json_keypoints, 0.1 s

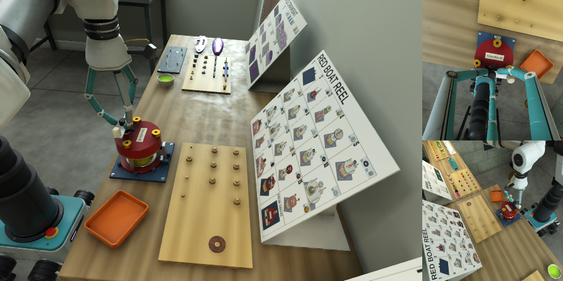R 438 -7 139, 0 0 -100, -31 -95 0, 25, tips 0 -19 199, 16 10 200, -16 9 200. Base. Camera 662 -470 530, -2 73 -68, 99 8 6
{"arm": {"points": [437.7, -7.5, 259.2, 444.9, 14.4, 139.3, 430.9, -28.7, 139.1], "thumb": [0.0, -19.1, 199.1], "index": [16.3, 9.9, 199.7], "middle": [-16.5, 9.3, 199.5]}, "base": [0.0, 0.0, 0.000]}

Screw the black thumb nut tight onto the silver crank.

{"arm": {"points": [437.9, -7.3, 259.5, 443.8, 10.3, 139.6, 432.4, -24.3, 139.5], "thumb": [0.0, -15.1, 199.1], "index": [11.3, 6.9, 199.8], "middle": [-12.5, 7.3, 199.5]}, "base": [-0.1, 0.1, 0.000]}
